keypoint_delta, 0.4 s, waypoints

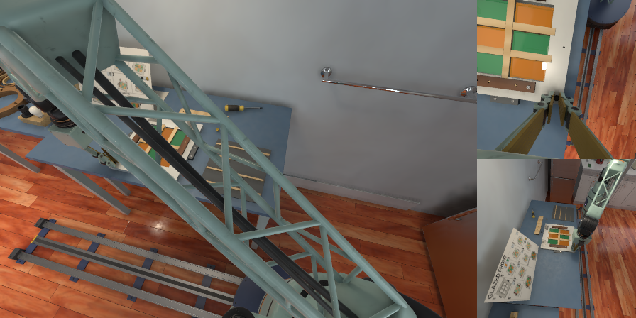R -530 676 456, 0 100 0, -24 0 -97, 13. Base. Camera 1581, 0 82 57, 100 0 0

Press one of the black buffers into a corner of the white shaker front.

R499498500504500516496500484 B500500500
